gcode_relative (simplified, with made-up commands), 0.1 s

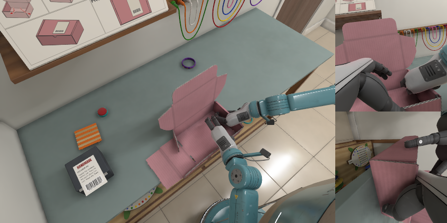R 494 -138 822, 72 -1 -69, -1 100 -1, 4, tips 13 33 124, 21 52 125, 3 52 125. L 431 -69 874, 39 -55 -74, -92 -17 -36, 96, tips 15 10 124, 21 -101 125, 4 -101 125. Base. Camera 278 277 1547, 43 -29 -86, -58 -81 -2

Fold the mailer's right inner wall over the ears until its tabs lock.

T1 G91 G1 X-0.7 Y-0.7 Z-1.0 A0.0 B0.0 C0.0 S0.0
T2 G91 G1 X0.0 Y0.0 Z0.0 A0.0 B0.0 C0.0 S80.1
